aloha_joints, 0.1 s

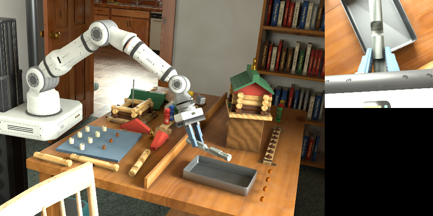R joints 13 49 71 -18 33 -147, 804 -207 100, 42 -27 -86, -54 -84 0, 24. Torso joints 417. Base. Camera 954 -1492 654, -21 93 -32, 97 24 6
[0.224, 0.851, 1.243, -0.317, 0.569, -2.570, 0.22, 0.417, 0.000, 0.000, 0.000]

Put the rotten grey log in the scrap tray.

[0.224, 0.846, 1.249, -0.318, 0.566, -2.568, 0.00, 0.417, 0.011, 0.000, 0.000]
